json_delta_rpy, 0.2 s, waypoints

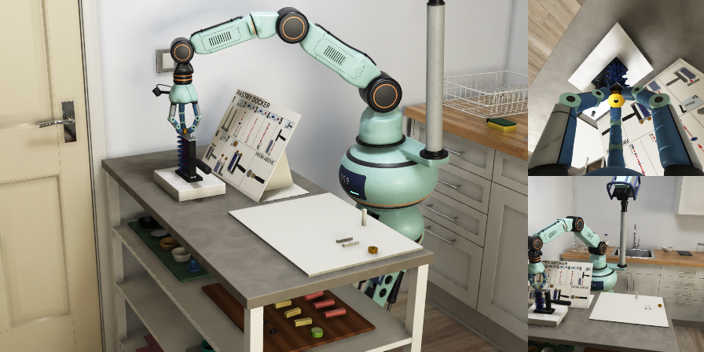R 594 -216 1052, 0 0 -100, -96 -27 0, 19, tips 0 -17 146, 15 9 146, -16 9 146. Base. Camera 1498 1943 1717, -46 -82 -33, -88 48 1

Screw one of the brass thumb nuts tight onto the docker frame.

{"arm": {"position": {"x": 0.0, "y": 0.0, "z": -0.5}, "rotation": {"roll": -0.3, "pitch": 0.1, "yaw": -19.6}, "grip": 0.03, "thumb": {"thumb_x": 0.0, "thumb_y": 7.8, "thumb_z": -3.8}, "index": {"index_x": -12.6, "index_y": -3.7, "index_z": -5.6}, "middle": {"middle_x": 12.4, "middle_y": -7.9, "middle_z": -7.0}}}
